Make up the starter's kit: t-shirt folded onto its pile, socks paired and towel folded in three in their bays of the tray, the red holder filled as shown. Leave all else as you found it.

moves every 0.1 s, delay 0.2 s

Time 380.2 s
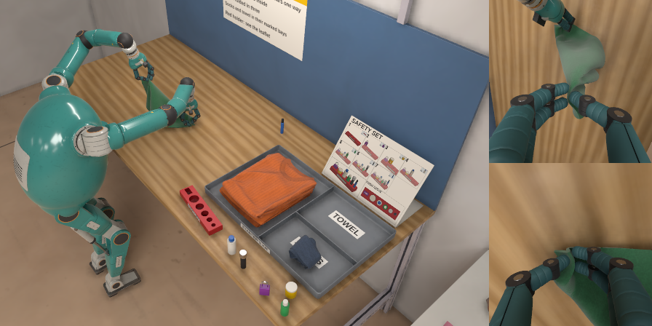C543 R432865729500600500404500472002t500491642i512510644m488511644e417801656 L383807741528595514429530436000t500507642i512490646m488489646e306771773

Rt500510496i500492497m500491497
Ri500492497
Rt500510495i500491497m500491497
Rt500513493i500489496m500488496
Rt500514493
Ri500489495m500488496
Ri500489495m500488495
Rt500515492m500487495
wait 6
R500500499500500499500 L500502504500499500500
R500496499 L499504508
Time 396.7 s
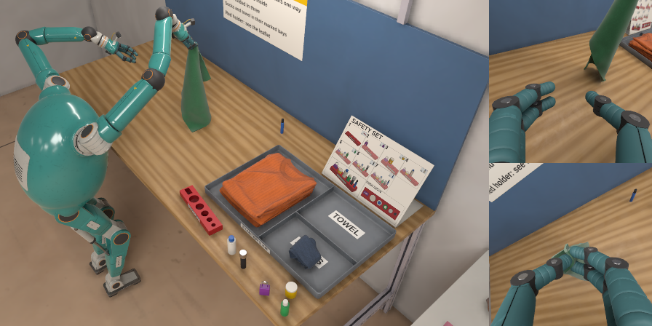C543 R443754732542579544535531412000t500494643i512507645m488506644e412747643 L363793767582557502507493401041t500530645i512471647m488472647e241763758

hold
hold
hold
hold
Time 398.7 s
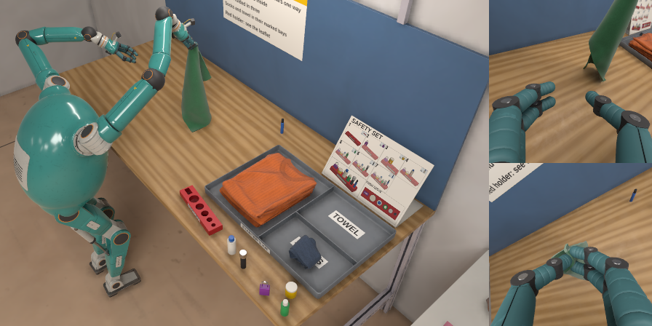C543 R443754732542579544535531412000t500494643i512507645m488506644e412747643 L363793767582557502507493401041t500530645i512471647m488472647e241763758

hold
hold
hold
hold
hold
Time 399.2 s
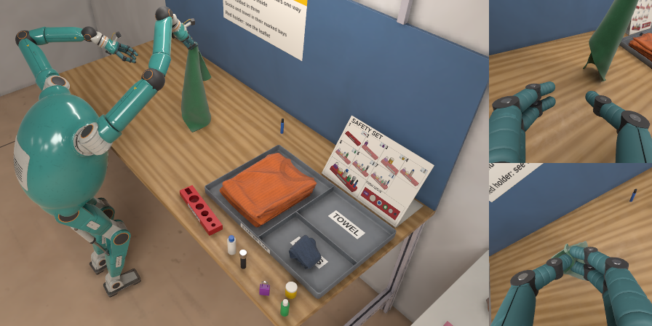C543 R443754732542579544535531412000t500494643i512507645m488506644e412747643 L363793767582557502507493401041t500530645i512471647m488472647e241763758

hold
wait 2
R500499500
R500497499500498499500
R500494499499496498500
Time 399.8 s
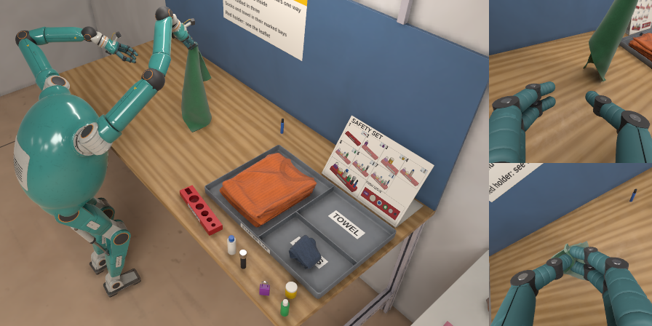C543 R443754732542579544535531412000t500494643i512507645m488506644e412747643 L363793767582557502507493401041t500530645i512471647m488472647e241763758

R500491499498495497500
R499489499497493497500
R500488499497492496500
R500487499497492496500
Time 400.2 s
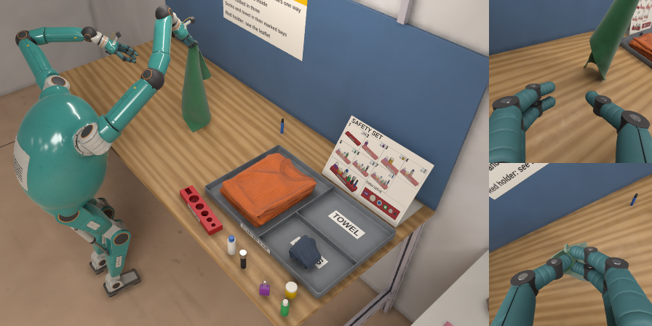C543 R443752732542579545540528413000t500494643i512507645m488506644e411746643 L363793767582557502507493401041t500530645i512471647m488472647e241763758

R500487498497492496500
R500488498497491496500
R500489498497491496500
R500491499497492496500
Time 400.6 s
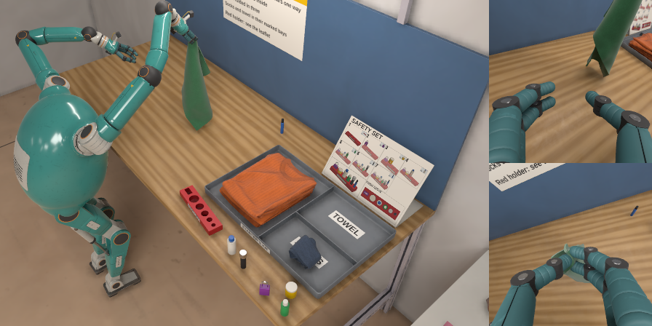C543 R443747732541579546552521417000t500494643i512507645m488506644e408743644 L363793767582557502507493401041t500530645i512471647m488472647e241763758

R500493499497492496500
R500495499497492496500
R500497499497491496500
R500498499497491496500
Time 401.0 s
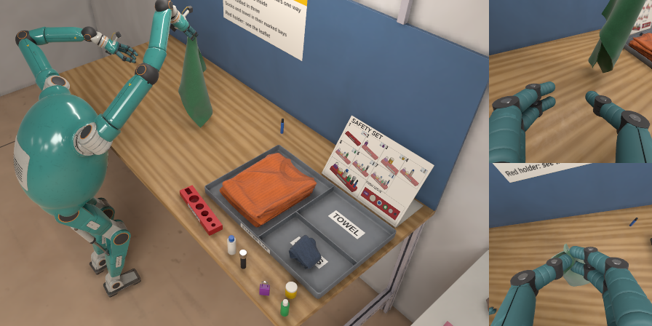C543 R443743731539579548564514424000t500494643i512507645m488506644e406742645 L363793767582557502507493401041t500530645i512471647m488472647e241763758

R501499498498491496500
R500499498498492496500
R500499498498492496500
R500499499498491496500
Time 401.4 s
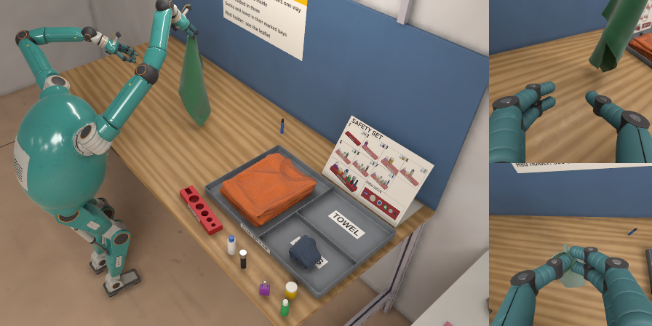C543 R443742730537578549574507433000t500494643i512507645m488506644e406741644 L363793767582557502507493401041t500530645i512471647m488472647e241763758

R501499499498491497500
R501499499498491497500
R500500499498491496500
R500500499498491496500
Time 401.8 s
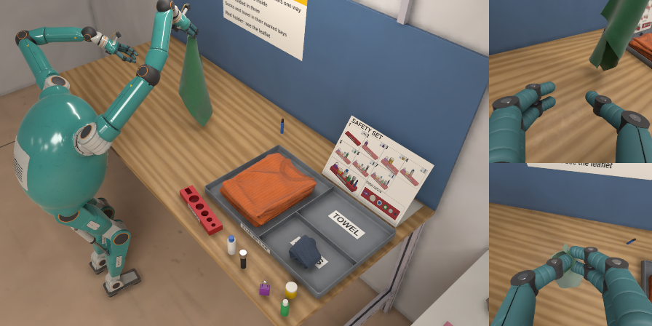C543 R443741730535578552582500443000t500494643i512507645m488506644e408742642 L363793767582557502507493401041t500530645i512471647m488472647e241763758

R501499498498492496500
R501499498498492496500
R500499499498491496500
R500499499498491496500
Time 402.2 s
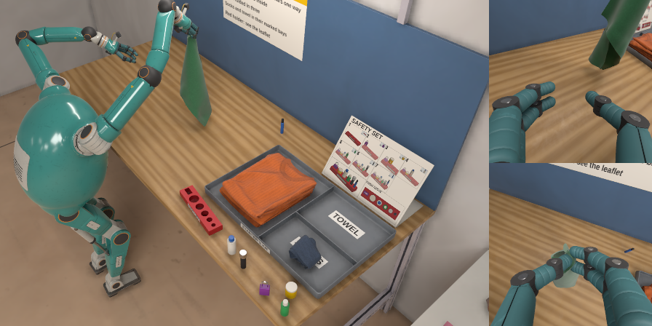C543 R443741729533578554589493455000t500494643i512507645m488506644e409742641 L363793767582557502507493401041t500530645i512471647m488472647e241763758

R500499499498491496500
R500499499498491496500
R501500499498491496500
R501500499498492496500
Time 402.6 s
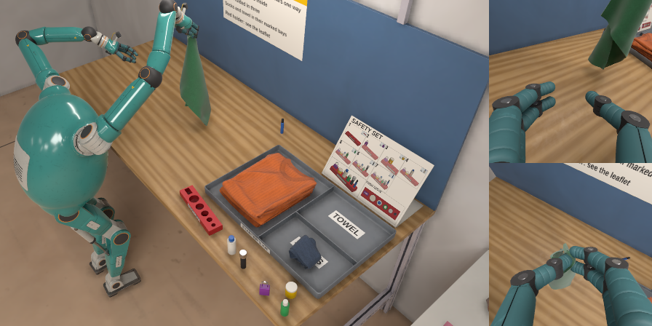C543 R443741729530578555594486468000t500494643i512507645m488506644e410742640 L363793767582557502507493401041t500530645i512471647m488472647e241763758

R501500499497492496500
R500499498497491496500
R499499499498491496500
R500500499498491497500
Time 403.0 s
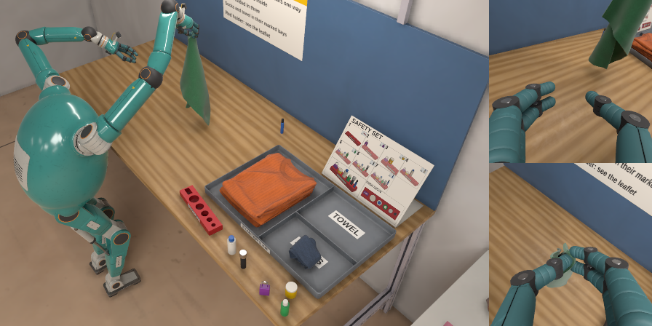C543 R443741728528578556596480481000t500494643i512507645m488506644e410743640 L363793767582557502507493401041t500530645i512471647m488472647e241763758

R501500499498491497500
R500500499498491496500
R500500499498492495500
R500500499498492495500
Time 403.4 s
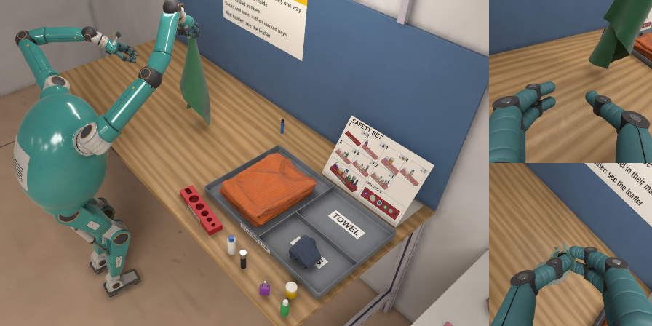C543 R443741728524579557596474495000t500494643i512507645m488506644e410743640 L363793767582558502507493401041t500530645i512471647m488472647e241763758

R500500499499491496500
R501500499499491496500
R501500499499492495500
R500500499499492495500
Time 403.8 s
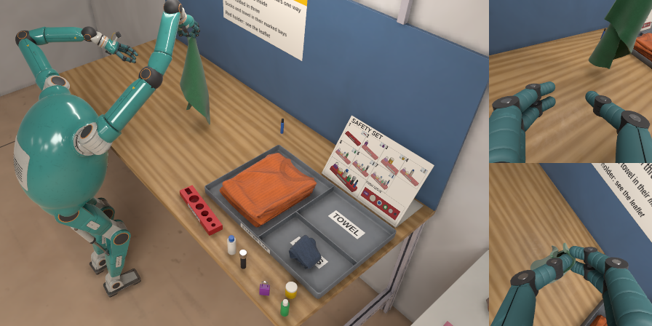C543 R443741728522579558594468509000t500494643i512506645m488506644e411743640 L363793767582557502507493401041t500530645i512471647m488472647e241763758

R500500499499491496500
R499500499499491496500
R499500499499492495500
R500500498499492495500
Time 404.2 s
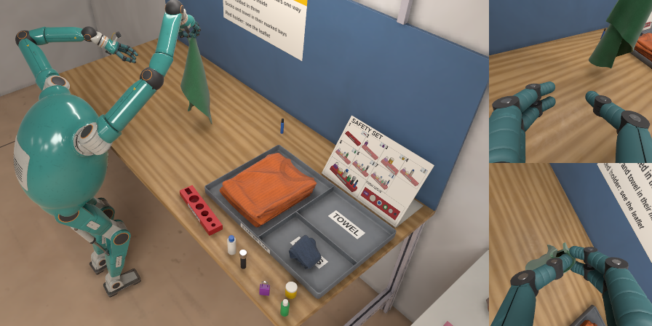C543 R443741727519578559590461522000t500494643i512506645m488506644e411744639 L363793767582557502507493401041t500530645i512471647m488472647e241763758

R500500498499491495500
R501500499498491496500
R500500499498491496500
R499500500499491495500
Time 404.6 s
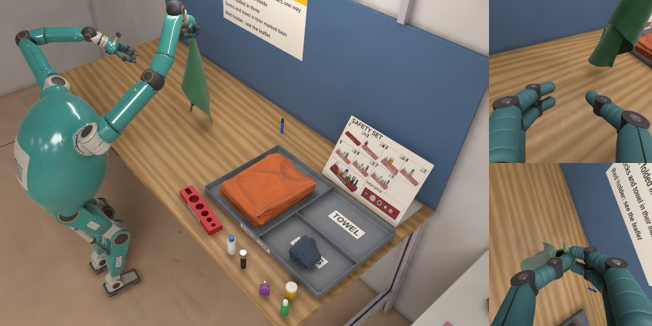C543 R443741727517578560583455534000t500494643i512506645m488506644e413744638 L363793767582557502507493401041t500530645i512471647m488472647e241763758

R500500499499492495500
R500501499499492496500
R500501500499491496500
R501501499499491495500
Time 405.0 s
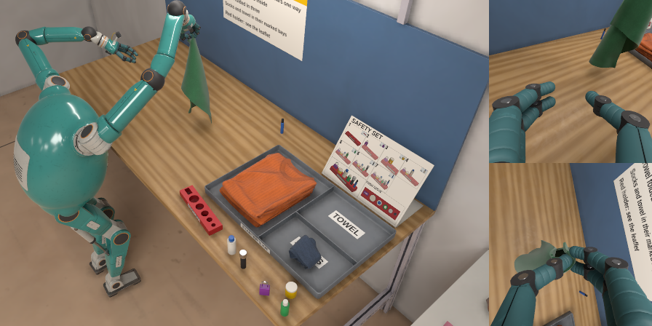C543 R443741726515578561575451545000t500494643i512506645m488506644e412744639 L363793767582557502507493401041t500530645i512471647m488472647e241763758

R500501499499492495500
R500501499499492495500
R500501500499491495500
R500501500499491496500
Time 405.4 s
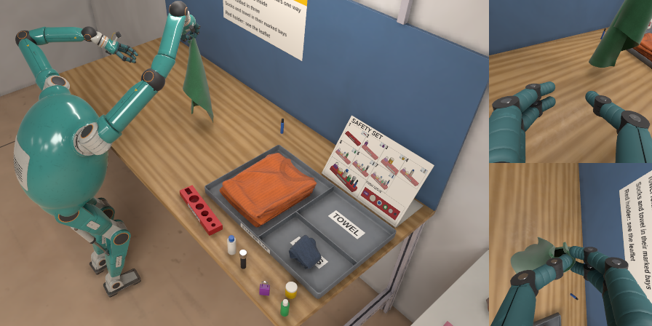C543 R443741726512578561564447555000t500494643i512506645m488506644e413745639 L363793767582557502507493401041t500530645i512471647m488472647e241763758

R500505500498492495500
R500509500499492495500
R500515500499493495500
R500520499499494495500
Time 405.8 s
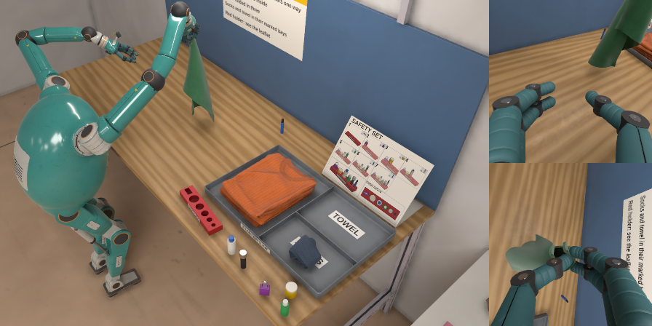C543 R443743726510579561552444564000t500494643i512506645m488506644e413745639 L363793767582557502507493401041t500530645i512471647m488472647e241763758

R500518499500495496500
R499513499500496498500
R499506500
hold
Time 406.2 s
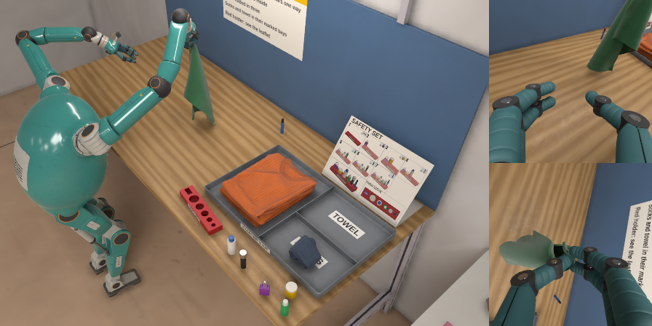C543 R443750726510579561542441569000t500494643i512506645m488506644e419751634 L363793767582558502507493401041t500530645i512471647m488472647e241763758

hold
hold
hold
hold
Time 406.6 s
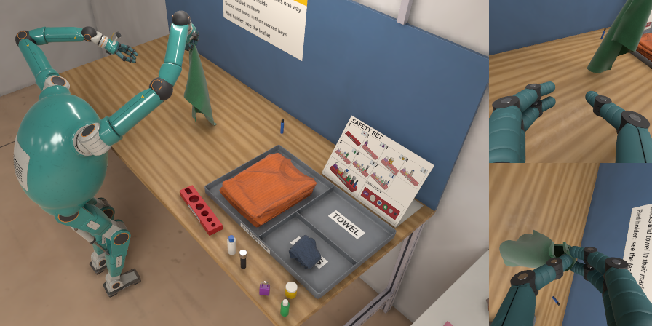C543 R443752726509579561540441570000t500494643i512506645m488506644e420752634 L363793767582557502507493401041t500530645i512471647m488472647e241763758

hold
hold
hold
hold
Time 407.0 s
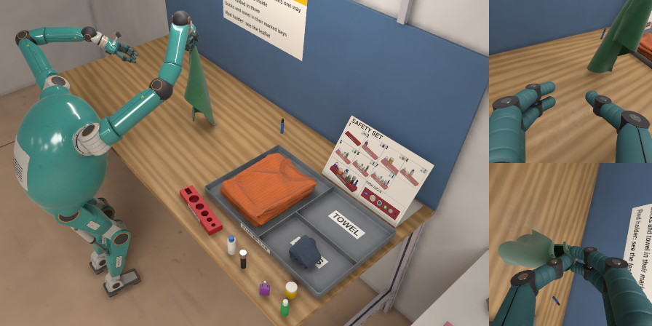C543 R443752726509579561540441570000t500494643i512506645m488506644e420752634 L363793767582557502507493401041t500530645i512471647m488472647e241763758

hold
hold
hold
hold
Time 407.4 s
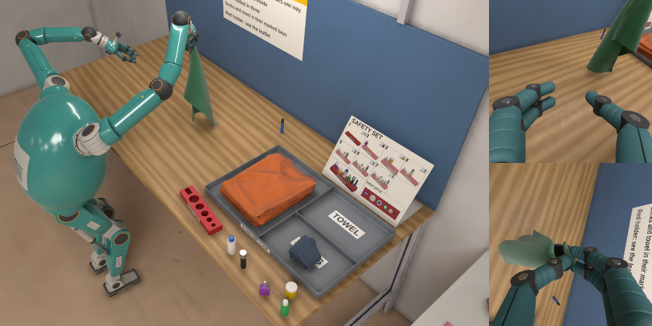C543 R443752726509579561540441570000t500494643i512506645m488506644e420752634 L363793767582557502507493401041t500530645i512471647m488472647e241763758

hold
hold
hold
hold
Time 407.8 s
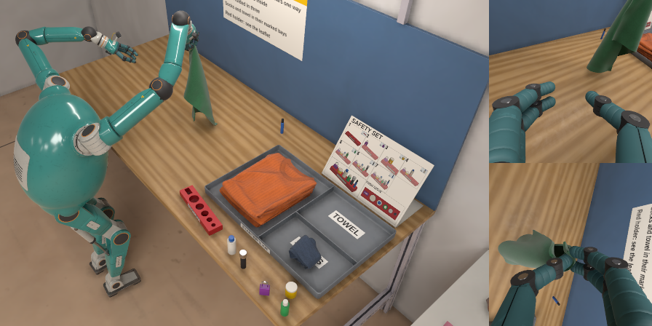C543 R443752726509579561540441570000t500494643i512506645m488506644e420752634 L363793767582557502507493401041t500530645i512471647m488472647e241763758

hold
hold
hold
hold
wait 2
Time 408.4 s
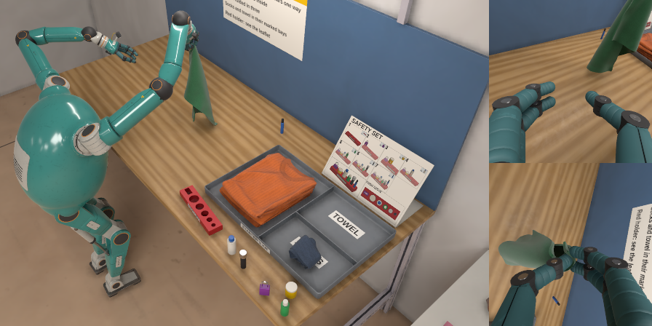C543 R443752726509579561540441570000t500494643i512506645m488506644e420752634 L363793767582557502507493401041t500530645i512471647m488472647e241763758

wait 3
L505500500500502500500
L511500500501504499500i500501500
L517500500501506499500
L522500500501508499500t500499500m500501500
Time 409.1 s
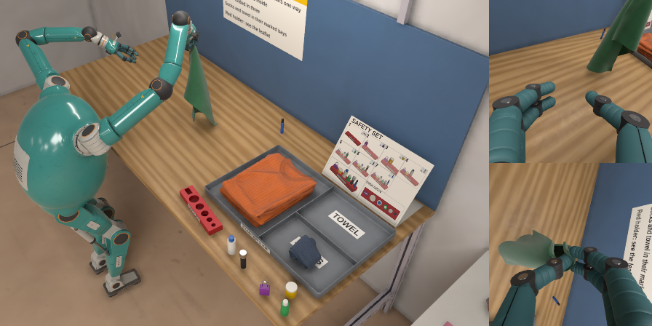C543 R443752726509579561540441570000t500494643i512506645m488506644e420752634 L364793767582557501506493400041t500530645i512471647m488472647e241763759

L524500500501509499500i500501500
L525500499500509499500
L524500498500509499500t500496499i500504499m500504499
L524501497501509499500t500499500i500501500m500501500
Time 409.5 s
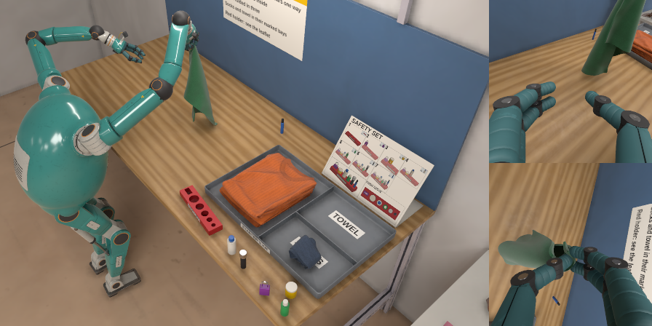C543 R443752726509579561540441570000t500494643i512506645m488506644e420752634 L373793767582556492495494400040t500529645i512472647m488472647e250768766

L524500496501509499500t500496499i500503499m500503499
L524500496501509499500t500501500i500499500m500499500e528509511
L524500495501509499500t500497500i500502500m500502500e527507509
L523500494501509499500t500500501i500501501m500501501
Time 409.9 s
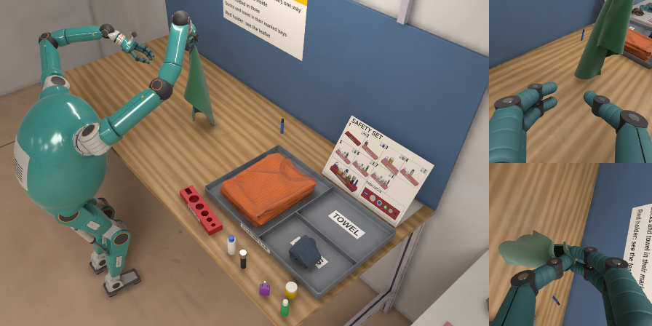C543 R443752726509579561540441570000t500494643i512506645m488506644e420752634 L384793765581555481481495402036t500527645i512474646m488474646e262774773

L522501494501509499500t500498500i500502500m500502500
L522500493501509498500t500500501i500501500m500501500
L522500493501509498500
L521500492501509499500t500499500
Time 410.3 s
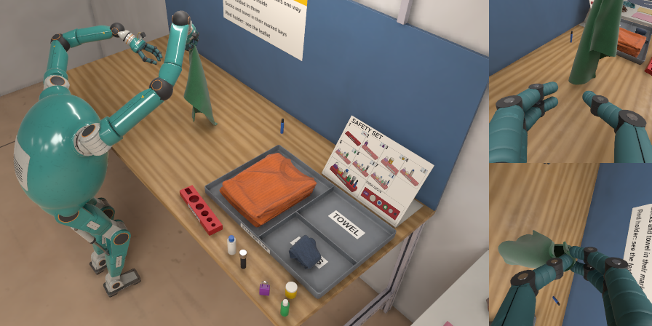C543 R443752726509579561540441570000t500494643i512506645m488506644e420752634 L394793762578555470467497406033t500525645i512475647m488475647e274777776

L521500491500509499500t500499500i500501500m500501500
L520500491500509499500i500499500m500501500
L520500490501509499500i500501500
L519500489501508499500i500501500m500501500
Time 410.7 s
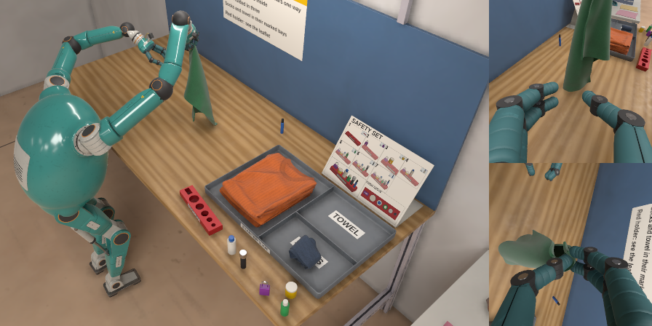C543 R443752726509579561540441570000t500494643i512506645m488506644e420752634 L403793759575553460454498411032t500525646i512476646m488476647e287782778

L519501488500507499500
L519502488500506499500t500499500i500499500
L519502487499505499500i500501500
L518503487499505499500
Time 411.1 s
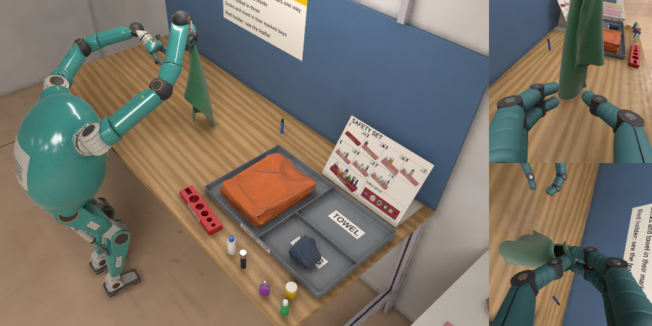C543 R443752726509579561540441570000t500494643i512506645m488506644e420752634 L412793754570553451443500418031t500524646i512476646m488477646e299785777

L518504486500505499500
L518504485500505499500t500499500i500499500
L517504486499504499500i500501500m500501500
L514504487499504499500e516500494
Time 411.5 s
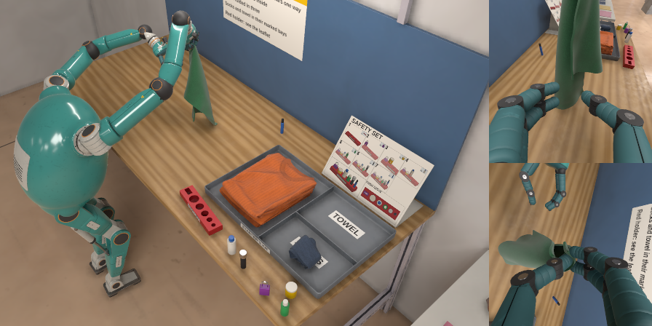C543 R443752726509579561540441570000t500494643i512506645m488506644e420752634 L420795747566551445436500423030t500523646i512477646m488477646e309787775

L510502490e512498496
L507501493500502500500
L504502497t500501500
hold
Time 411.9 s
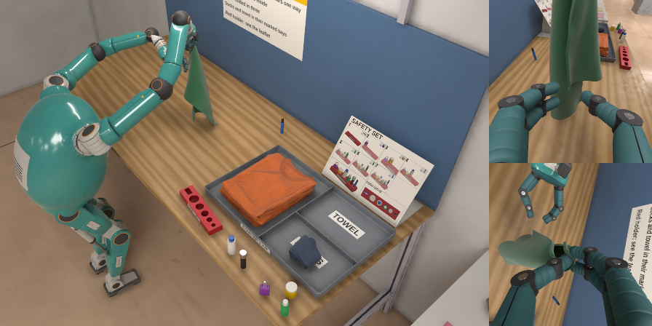C543 R443751726509579561540441570000t500494643i512506645m488506644e420752634 L426796742563550441432500427028t500523646i512478646m488478646e317787772

hold
L499501500
hold
L500500500
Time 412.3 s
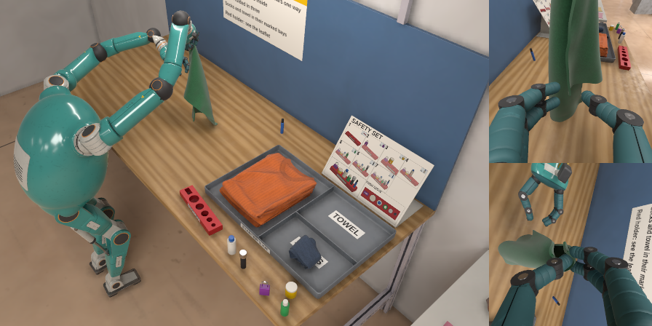C543 R443752726509579561540441570000t500494643i512506645m488506644e420752634 L427796741562550440431500428029t500524646i512478646m488478646e318788772

L502501498
L504502496
L506504495
L508505494
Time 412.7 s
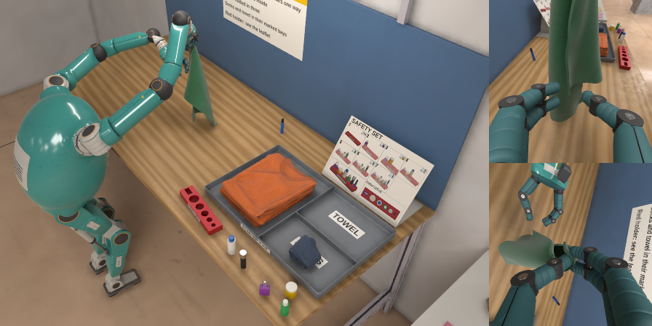C543 R443752726509579561540441570000t500494643i512506645m488506644e420752634 L427796740562550440431500428029t500524646i512478646m488478646e318788772

L509506492
L510506492
L510506492
L509506492
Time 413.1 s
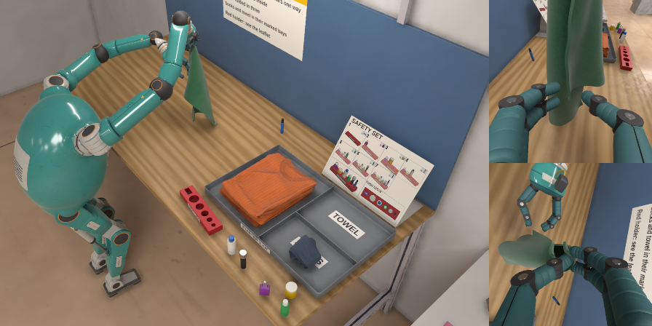C543 R443752726509579561540441570000t500494643i512506645m488506644e420752634 L430799738562550440431500428029t500524646i512478646m488478646e321789770

L508506493
L508506493
L506504495
L504502497
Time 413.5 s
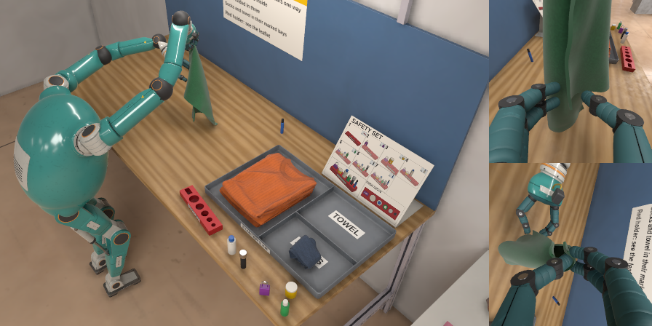C543 R443752726509579561540441570000t500494643i512506645m488506644e420752634 L434801734562550440431500428029t500524646i512478646m488478646e325790769

L502501498
hold
hold
hold
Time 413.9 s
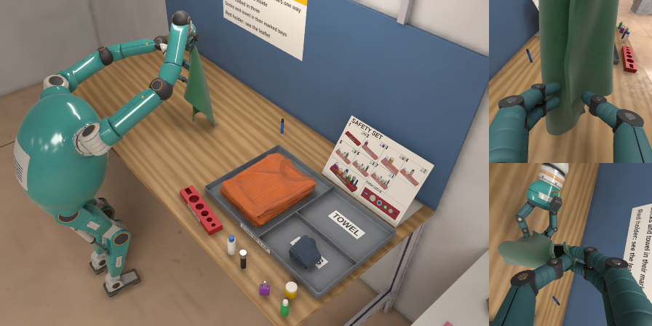C543 R443752726509579561540441570000t500494643i512506645m488506644e420752634 L436803733562550440431500428029t500524646i512478646m488478646e327791768

Lt500497499i500502500m500502500
Lt500496499
Lt500498500m500502500
Lt500497499i500502499m500502499
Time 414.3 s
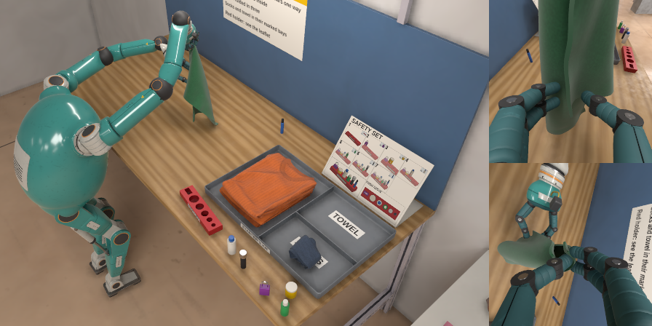C543 R443752726509579561540441570000t500494643i512506645m488506644e420752634 L436803732562550440431500428028t500523646i512478646m488478646e327791768

Lt500498500i500502500m500503500
Lt500497500m500502500
Lt500493498i500505499m500505499
Lt500499500i500500501m500501500
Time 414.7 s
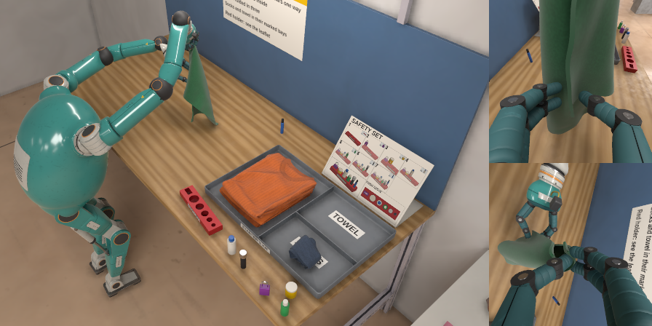C543 R443752726509579561540441570000t500494643i512506645m488506644e420752634 L436803732562550440431500428022t500520645i512481646m488481646e327791768

Lt500495499i500504499m500504499
Lt500501502i500501501m500501501
Lt500498500i500503500m500502500
Lt500493497i500506498m500506498
